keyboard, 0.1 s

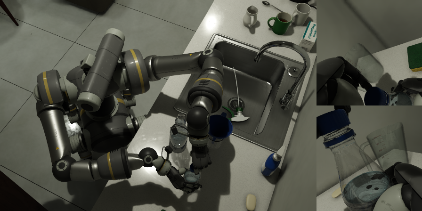R 142 1217 409, 86 47 21, 24 0 -97, 46, tips 13 12 105, 17 75 108, 4 65 106, -11 69 102, -23 75 92. L 129 1102 411, 0 100 1, -15 -1 99, 14, tips 11 -20 104, 13 -58 105, 6 -37 54, -8 -34 48, -18 -34 44. Camera 2229, 0 86 51, 100 0 0

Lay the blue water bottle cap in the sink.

R> s1 e3 x15 L> r1 s1 q10 x14
